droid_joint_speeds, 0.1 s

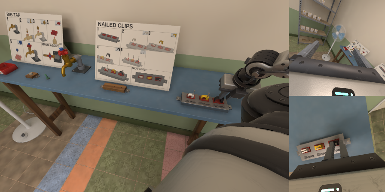R joints 64 134 -93 129 -111 49 63, 170 -558 59, 21 -30 -93, -83 -55 -1, 17. L joints 7 55 71 127 -106 86 17, 326 499 424, 99 9 -7, 10 -97 23, 110. Torso joints 373. Head -40 44. Camera 103 -53 430, 55 -46 -70, -64 -77 0

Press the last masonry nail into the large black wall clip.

[0.00, 0.00, 0.00, 0.00, 0.00, 0.00, 0.00, 0.84, 0.00, 0.00, 0.00, 0.00, 0.00, 0.00, 0.00, 0.00, 0.000, 0.00, 0.00]
